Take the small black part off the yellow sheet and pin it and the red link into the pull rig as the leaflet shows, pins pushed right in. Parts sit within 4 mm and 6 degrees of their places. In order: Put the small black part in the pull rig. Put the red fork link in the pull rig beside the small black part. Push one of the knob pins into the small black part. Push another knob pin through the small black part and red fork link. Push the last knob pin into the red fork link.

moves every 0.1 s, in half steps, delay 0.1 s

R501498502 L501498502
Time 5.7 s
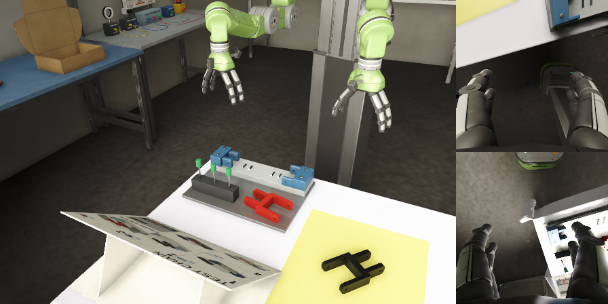C530 R494616549500600500567500426126t518426647i518574647m482574647r482426647e536569612 L594616491500600500433500574126t518574647i518426647m482426647r482574647e620579559

B503503499
B511510497
B521520495
B532529493
B540537491
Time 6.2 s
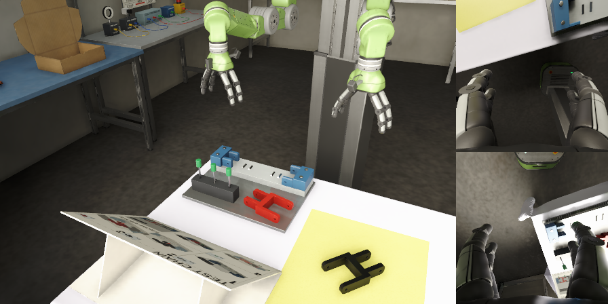C530 R492616544500600499567499425126t518426647i518574647m482574647r482426647e535569606 L592615485500600499433501575126t518574647i518426647m482426647r482574647e619579553

B545541489
B546543489
B545542489
B541538490
B534531491
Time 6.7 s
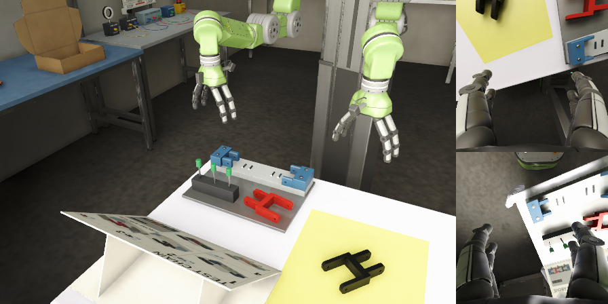C530 R486617514500600501564500423126t518426647i518574647m482574647r482426647e531569578 L584617452500600500436500577126t518574647i518426647m482426647r482574647e614579523

B525523494
R501498511 B515514496
hold
hold
hold
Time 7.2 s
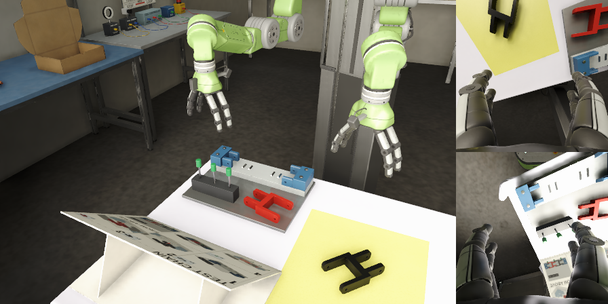C530 R483616505500600500562500422126t518426647i518574647m482574647r482426647e530569565 L580616441500600500438500578126t518574647i518426647m482426647r482574647e611579508

hold
hold
hold
hold
hold
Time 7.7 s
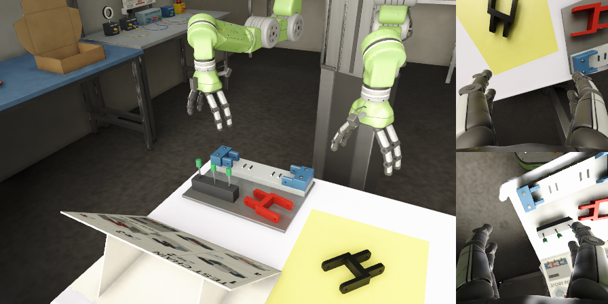C530 R483617505500600500562500422126t518426647i518574647m482574647r482426647e529569565 L580616441500600500438500578126t518574647i518426647m482426647r482574647e610579507

hold
R497500517501482502500t500502500i500498500m500498500r500502500 L494506487500504500500t500498500i500502500m500502500r500498500
R491502528503462505500t500508500i500492500m500492500r500508500 L486520465500508500500t500492500i500508500m500508500r500492500
R484506541504442509500t500512500i500488500m500488500r500512500 L478536440500512500500t500488500i500512500m500512500r500488500
R480506551507426510500t500511500i500489500m500489500r500511500e513518532 L473544424498516501500t500489500i500511500m500511500r500489500e485514463
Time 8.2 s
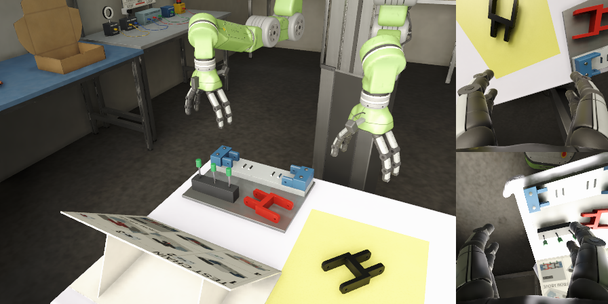C530 R482617509497600501575503434121t518431647i518568647m482568647r482432647e530569567 L578619436500600501441500580122t518569647i518431647m482431647r482569647e609580504

R477508559510416511500t500508499i500489499m500489499r500511499 L468548413498518501500t500491500i500511500m500511500r500489500
R477506564510410511500t500506500i500489500m500489500r500511500 L467550412498520501500t500494500i500504500m500504500r500496500
R478506566514408511500t500505500i500489500m500489500r500511500 L466550410496520502500t500496500i500504500m500504500r500496500
R478508566517408512500t500506500i500488500m500488500r500512500e512498521 L467552412496520502500i500501500m500501500r500499500e467528421
R478508566519410511500t500507500i500489500m500489500r500511500 L470550419496518502500t500497502i500516501m500516501r500484501
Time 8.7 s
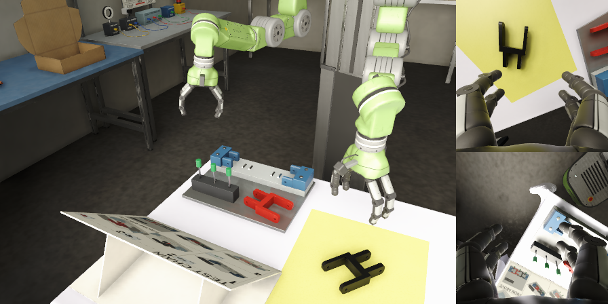C530 R475619525485599504598515515089t518445647i518550647m482550647r482450647e536572579 L569634411500600502456498590097t518556647i518443647m482443647r482557647e599583480

R478508566520410510500t500508500i500489500m500489500r500511500 L473548429495516503500t500502500i500501500m500501500r500499500
R478510566522412509500t500509500i500488500m500488500r500512500 L480546448494512501500t500499500i500501500m500501500r500499500
R478508566524412509500t500509500i500488500m500488500r500512500 L486540465494508501500t500486499i500516499m500516499r500484499
R480506560524420509500t500509500i500488500m500488500r500512500 L492530479496504502500t500499499i500498499m500498499r500502499
R482506555524428509500t500508500i500488500m500488500r500512500 L495520489496504502500t500496500i500505500m500505500r500495500
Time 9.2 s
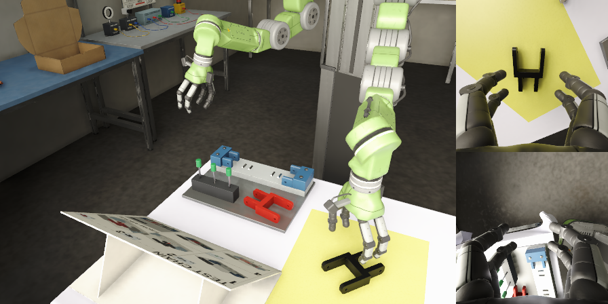C530 R469621540474596505562513577062t518457647i518534647m482534647r482466647e541577587 L564645398500600501464499593078t518549647i518455647m482455647r482545647e595583470

R486506544520440506500t500511500i500493500m500493500r500506500 Lt500506499i500489499m500489499r500511499
R488504536518452505500t500512500i500494500m500494500r500506500 L498502501
R492502526512468503500t500512500i500496500m500496500r500504500
R494502516508480503500t500503500i500494499m500494499r500506499 L501498502
R497502508t500512496i500479493m500479493r500521493 Li500499500m500499500r500501500
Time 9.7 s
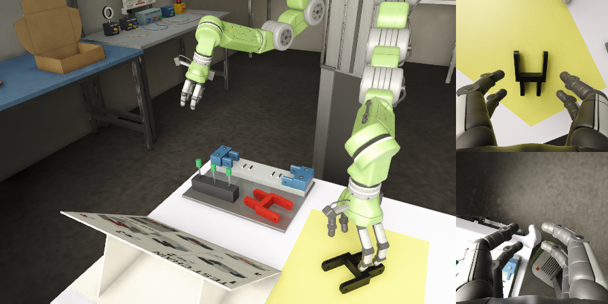C530 R466622549467594507521501598033t518473647i518523647m482523647r482477647e546579592 L563647397500600500465500594091t518554646i518446646m482446646r482554646e594583468

R500500504t500504500i500499500m500499500r500501500
R502498504500500500500t500509498i500492497m500492497r500509497
Rt500499502i500510503m500510503r500490503
Ri500507502m500507502
hold
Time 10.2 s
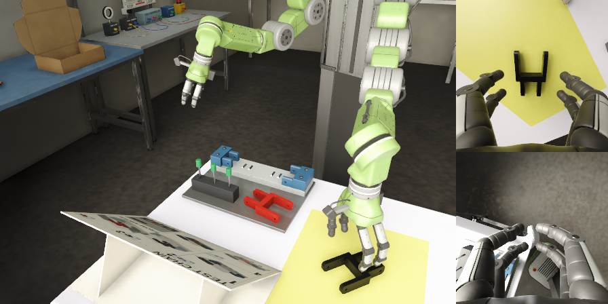C530 R466622550467594507520500598020t518480646i518516645m482516645r482484645e546579592 L563647397500600500465500594092t518554646i518446646m482446646r482554646e594583468

hold
Rt500499500
Re489554492 L500496504
R500498504
hold
hold
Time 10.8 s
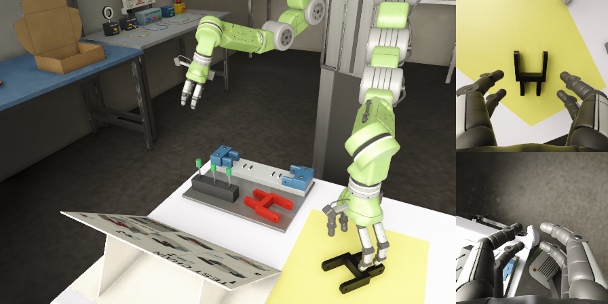C530 R466622550467594507520500598028t518477647i518522647m482522647r482478646e546579592 L563647397500600499465500594092t518554646i518446646m482446646r482554646e594583469

hold
L503518501
L504538500
R501500502 L504554498500498500500
L503560496
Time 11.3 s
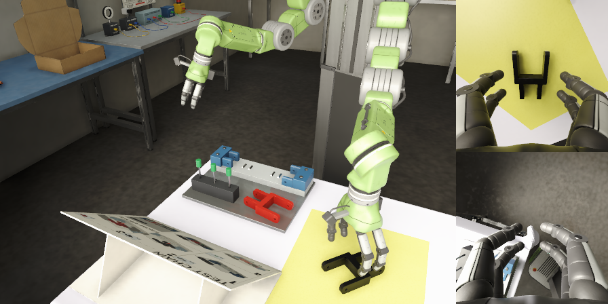C530 R466622550467594507520500598028t518477647i518522647m482522647r482478646e546580592 L564654397500600500465500594092t518554646i518446646m482446646r482554646e594584468

L503556501
L503546501
L501530502
L501518502
L500508504
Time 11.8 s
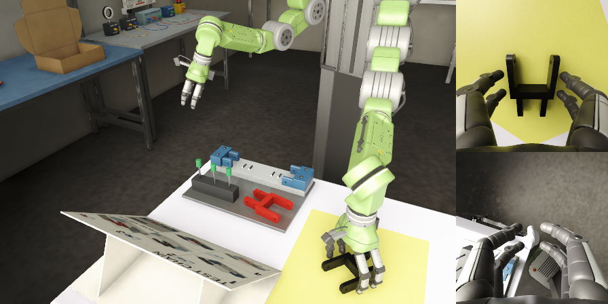C530 R466622550467594507520500598028t518477647i518522647m482522647r482478646e546580592 L564664396500600500465500594092t518554646i518446646m482446646r482554646e594585466

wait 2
L501498502
Lt500497500i500503500m500503500r500497500
Lt500491500i500509500m500509500r500491500
Lt500495500i500502500m500502500r500498500
Lt500491500i500514500m500514500r500486500
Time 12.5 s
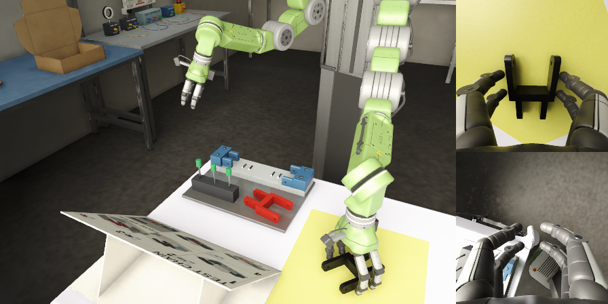C530 R466622550467594507520500598028t518477647i518522647m482522647r482478646e546580592 L564665397500600500465500594086t518551646i518448646m482448646r482552646e594585466

Lt500503500i500503500m500503500r500497500
Lt500498500i500505500m500505500r500495500
Lt500496500i500512499m500512499r500488499
Lt500480498i500532494m500532494r500467494
Lt500468494i500549485m500549485r500450485
Lt500467493i500548485r500449484
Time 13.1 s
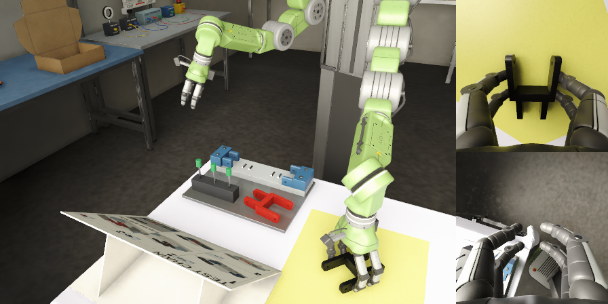C530 R466622550467594507520500598028t518477647i518522647m482522647r482478646e546580592 L564665397500600500465500594072t518546646i518457646m482457646r482545646e594585466

L501494502t500472495i500542488m500542488r500454487
L501476502t500476496i500537491m500537491r500459490
L500454504t500480497i500532493m500533493r500464492
L496430515500502500500t500482498i500529494m500529494r500467494
L491414528500506500500t500483499i500527496m500527496r500469495
L486408544500510500500t500484499i500526496m500526496r500470495
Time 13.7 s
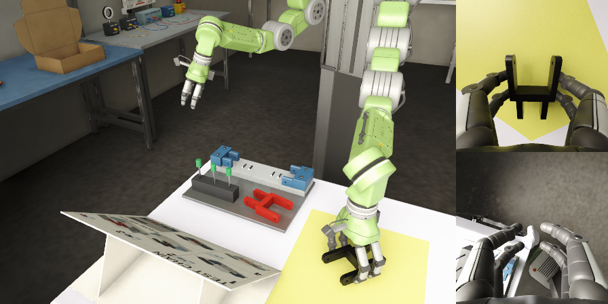C530 R466622550467594507520500598028t518477647i518522647m482522647r482478646e546580592 L564657397500600499465500594072t518545646i518458646m482458646r482545646e594585469

L480416560502514499500i500525496r500471496
L473440579502520499500i500527495m500527495r500469495
L467464593502526499500e499518558
L465482603504530498500t500483498i500528495m500528495r500468494e500526564
L463490604504530498500e500522562
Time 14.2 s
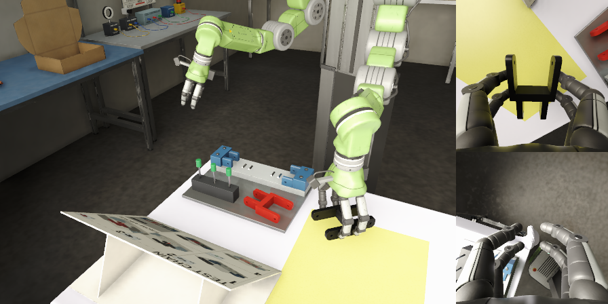C530 R466622550467594507520500598028t518477647i518522647m482522647r482478646e546580592 L558640414499600498479501598072t518545647i518457646m482457646r482545646e595587482

Re499500498 L462496607502530499500e505514562
L462498607502530499500
L464498606502530499500
L464498606502530499500
L464500606503530501500
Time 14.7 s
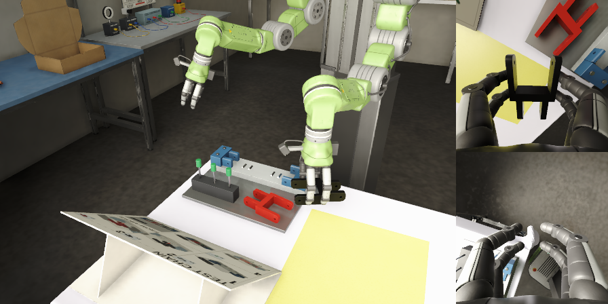C530 R466622550467594507520500598028t518477647i518522647m482522647r482478646e546580592 L549638441500600498506502600072t518545646i518457646m482457646r482545646e598592499

L463502604504530500500
L463504604504530498500
L464506606502528499500i500527495r500469495e508510536
L464506606500528500500e506512532
L465506603503528501500
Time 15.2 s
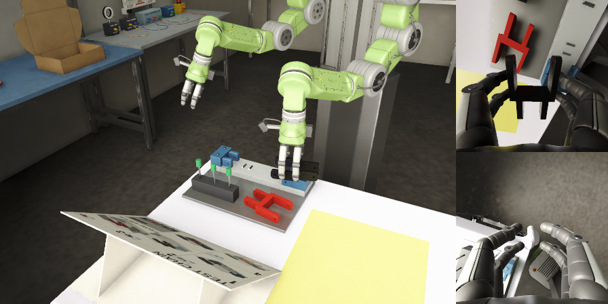C530 R466622550467594507520500598028t518477647i518522647m482522647r482478646e546580592 L538639470500600499534501594072t518545646i518457646m482457646r482545646e601594513

L467510593503524501500
L472516582503520501500
L479524563502516499500
L486528544502510499500
L491524528503506501500
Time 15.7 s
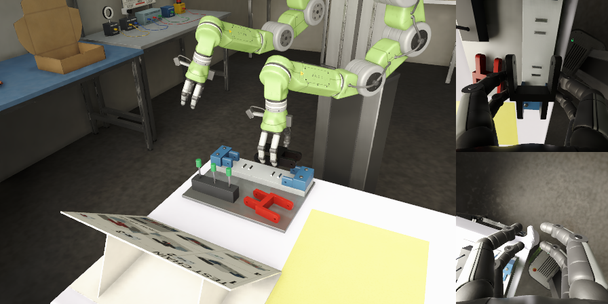C530 R466622550467594507520500598028t518477647i518522647m482522647r482478646e546580592 L531644490501600499551500586072t518545646i518457646m482457646r482545646e602596517

L497516517501504502500
L500508509
hold
hold
hold
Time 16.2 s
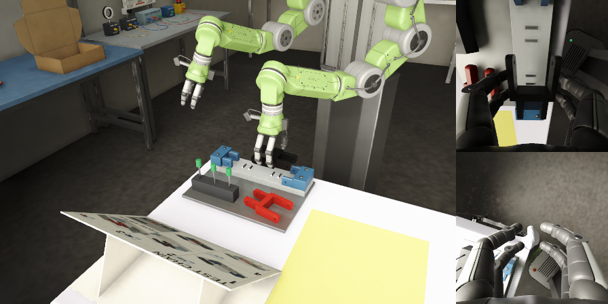C530 R466622550467594507520500598028t518477647i518522647m482522647r482478646e546580592 L530647493500600500552500585072t518545646i518457646m482457646r482545646e602597518

hold
L502498499
hold
L502500499
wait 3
L501510497
L501522493500498500500
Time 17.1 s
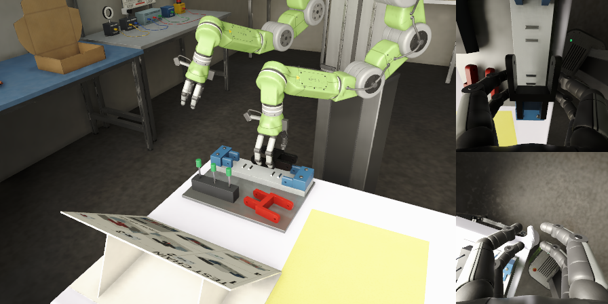C530 R466622550467594507520500598028t518477647i518522647m482522647r482478646e546580592 L530647493500600500552500585072t518545646i518457646m482457646r482545646e602597518

L502528495
L502528499
L502526499
L503526501
L503522501
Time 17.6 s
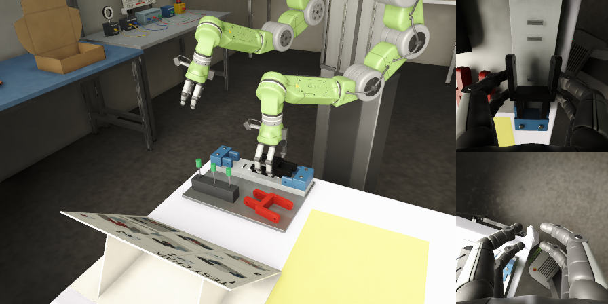C530 R466622550467594507520500598028t518477647i518522647m482522647r482478646e546580592 L530655492500600500552500586072t518545646i518457646m482457646r482545646e602599517

L501518502
L501510502
hold
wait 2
Lt500492500i500514499m500514499r500484499
Lt500499500i500500501m500500501r500500501
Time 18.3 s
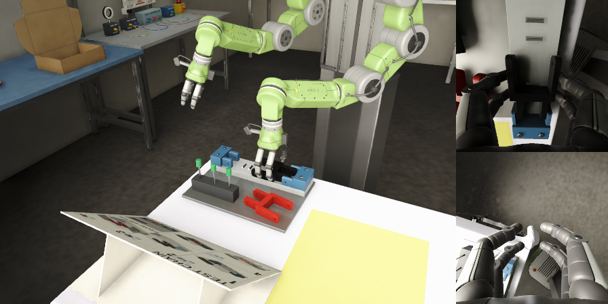C530 R466622550467594507520500598028t518477647i518522647m482522647r482478646e546580592 L530658492500600500552500586072t518545646i518457646m482457646r482545646e602600518

Lt500501500i500499500m500499500r500501500
Lt500502500i500499500m500499500r500501500
Lt500502500i500499500m500499500r500502500
Lt500503500i500498500m500498500r500502500
Lt500507500i500490500m500490500r500508500
Lt500506500i500491500m500491500r500506500
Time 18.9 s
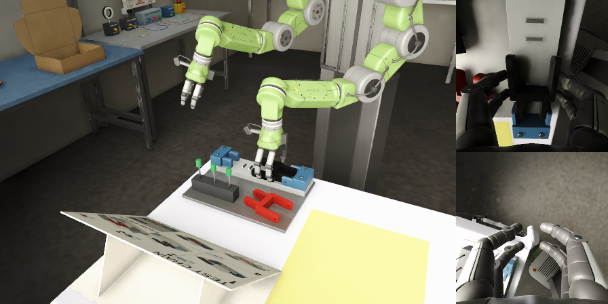C530 R466622550467594507520500598028t518477647i518522647m482522647r482478646e546580592 L530658492500600500552500586079t518549647i518454647m482454647r482549647e602600518

hold
L502500499t500501500i500498500
hold
hold
L503488501
L503468501
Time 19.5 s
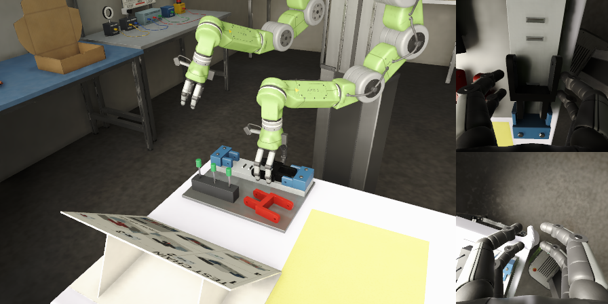C530 R466622550467594507520500598028t518477647i518522647m482522647r482478646e546580592 L530657492500600500552500586092t518554647i518446647m482446647r482554647e602600517

L501444497e492488497
L500424487500502500500
L496424464500506500500
L494442432500510500500
L491466407499512498500
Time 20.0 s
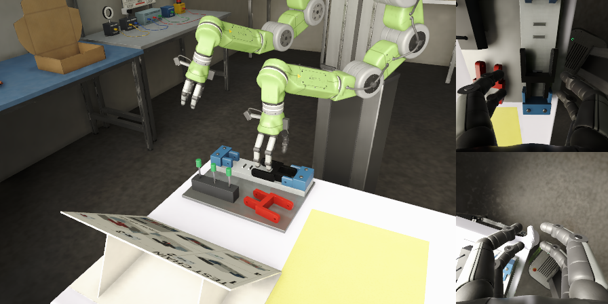C530 R466622550467594507520500598028t518477647i518522647m482522647r482478646e546580592 L529642487499600500554501584092t518554647i518446647m482446647r482554647e600596516

L491486396499514498500
L490498400500514500500
L491504411500512500500
L494510427498510501500
L497518446498508501500
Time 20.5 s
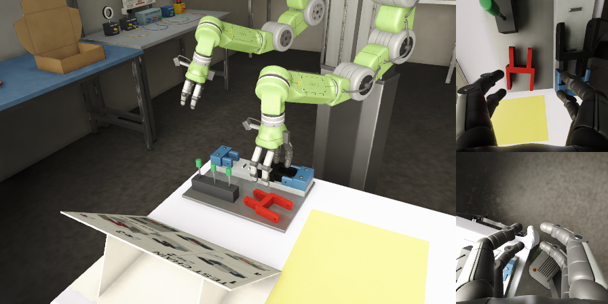C530 R465622550467594507520500598028t518477647i518522647m482522647r482478646e546580592 L526641460500600501564499577092t518554647i518446647m482446647r482554647e589593503

L499520465498506501500
L500518480
L500512491
hold
hold
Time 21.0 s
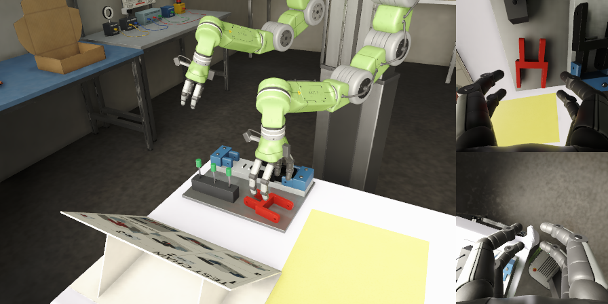C530 R466622550467594507520500598028t518477647i518522647m482522647r482478646e546580592 L525645455500600500566500575092t518554647i518446647m482446647r482554647e587593500

L503500501
hold
hold
hold
L501518502
L502538499
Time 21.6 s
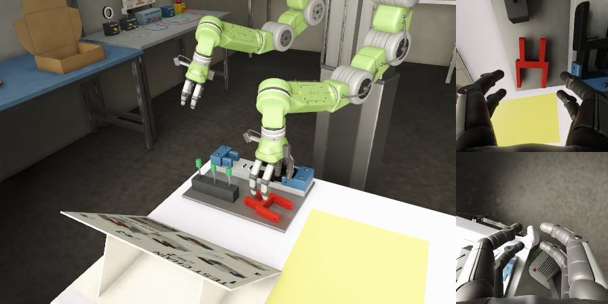C530 R466622550467594507520500598028t518477647i518522647m482522647r482478646e546580592 L526645455500600500566500575092t518554647i518446647m482446647r482554647e587594500

L502554499
Re499498498 L502558499e503526501
L503554501
L503544501
L500530500
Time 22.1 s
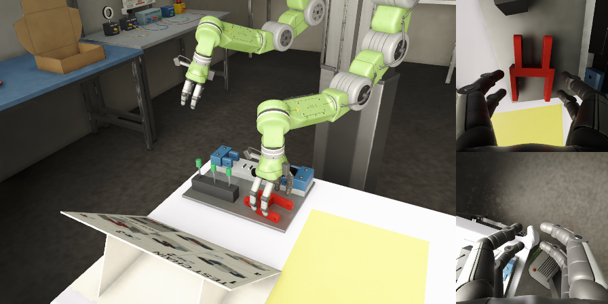C530 R466622550467594507520500598028t518477647i518522647m482522647r482478646e546580592 L526659454500600500566500575092t518554647i518446647m482446647r482554647e587598500

L501520502
L501508502
L503502501
hold
hold
L501498502t500496500i500502500m500502500r500498500
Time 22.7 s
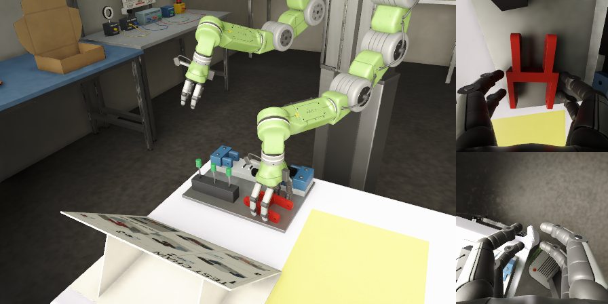C530 R466622550467594507520500598028t518477647i518522647m482522647r482478646e546580592 L526663454500600500566500575092t518554647i518446647m482446647r482554647e588600500

Lt500490500i500507500m500507500r500492500
Lt500488500i500511500m500511500r500489500
Li500511500m500511500r500490500
Lt500497500i500510500m500510500r500490500
Lt500485498i500527496m500526496r500474496
Lt500471494i500544488m500544488r500456488
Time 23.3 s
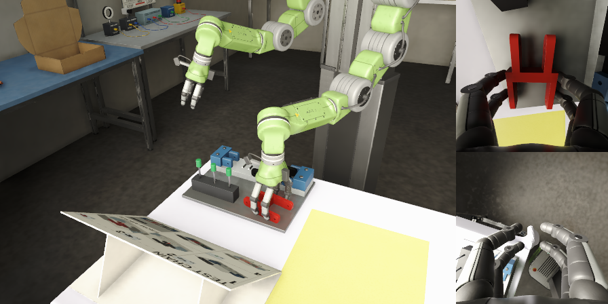C530 R466622550467594507520500598028t518477647i518522647m482522647r482478646e546580592 L526663454500600500566500575074t518545647i518454647m482455647r482545647e588600501

Lt500467492i500548485m500547486r500452485
L503494501t500470494i500543489m500542489r500456488
L503478501t500476496i500536492m500536492r500462491
L501454502500502500500t500481498i500530495m500530495r500469494
L500430513500512500500t500484498i500526496m500526496r500473495
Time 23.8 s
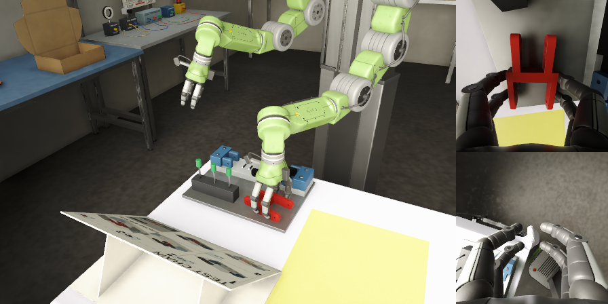C530 R466622550467594507520500598028t518477647i518522647m482522647r482478646e546580592 L526661454500600500566500575071t518544646i518456647m482456646r482544647e588599501

L499414525500524500500t500486499i500523497m500523497r500476497
L499416545500548500500t500487499i500522498m500521498r500477497
L497428563500570500500i500521498
L497454577501588497500t500486499i500522498
Re499498498 L496476580501596497500t500485499i500524497m500524497r500475497e507510528
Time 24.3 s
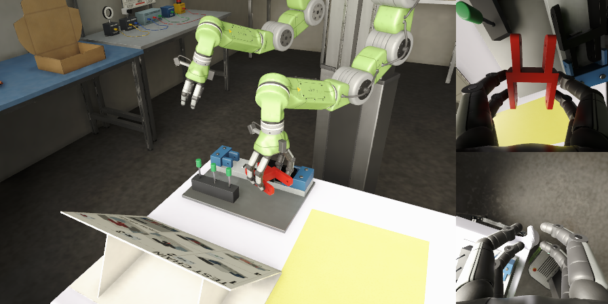C530 R466622550467594507520500598028t518477647i518522647m482522647r482478646e546580592 L525642463499600499586501550072t518544646i518456647m482456647r482544647e589595504

L496490580501600497500t500484498i500525496r500474496
L495496578502600499500
L490498573502600499500
R503498501 L488498568502600499500
L485498562501600497500
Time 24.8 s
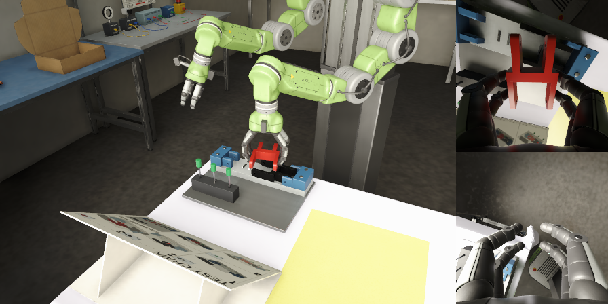C530 R466622550467594507520500598028t518477647i518522647m482522647r482478646e546580592 L523639482499600499594500466072t518544647i518456647m482456647r482544647e592598512

L481500558502600499500e489500514
L475502550500600500500t500485499i500524497m500523497r500475497e485498511
L472502544500598500500
L470504539500598500500
L469504537500598500500
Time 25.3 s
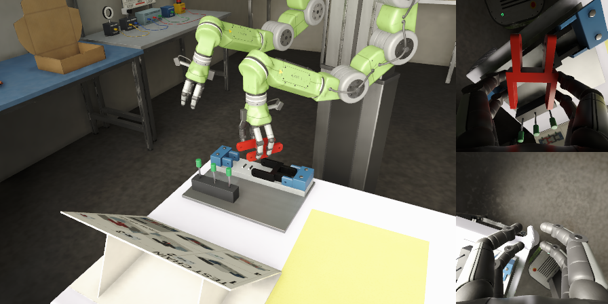C530 R466622550467594507520500598028t518477647i518522647m482522647r482478646e546580592 L518639496500600499531499405072t518544647i518456647m482456647r482544647e589599515

L470508534500590500500t500484498i500525496m500525497r500474496
L474512530500578500500
L480520523500558500500
L486526518501542502500
L492524511501526502500
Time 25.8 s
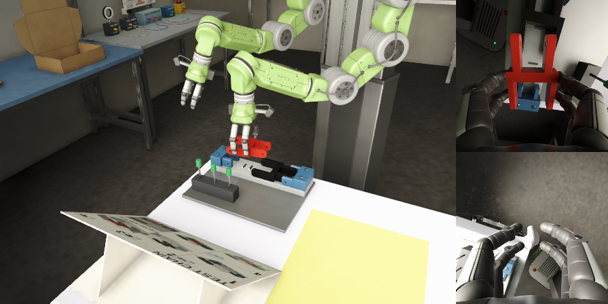C530 R466622550467594507520500598028t518477647i518522647m482522647r482478646e546580592 L509644505501600499456499410072t518544647i518456647m482456647r482544647e583602517

L496516506501514502500
L499508503
hold
hold
hold
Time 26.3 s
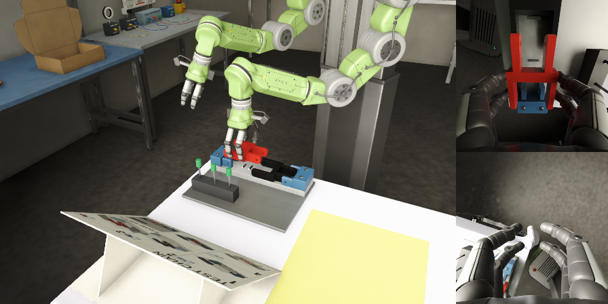C530 R466622550467594507520500598028t518477647i518522647m482522647r482478646e546580592 L508647506500600500447500415072t518544647i518456647m482456647r482544647e583603518

L499510498
L498522496500498500500
L499528498
L500526500
L502526499
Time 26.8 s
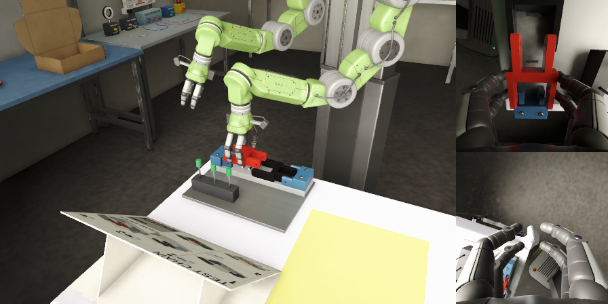C530 R466622550467594507520500598028t518477647i518522647m482522647r482478646e546580592 L508652506500600500448500414072t518544647i518456647m482456647r482544647e583604517

L503524501
L503522501
L503516501
L503510501
hold
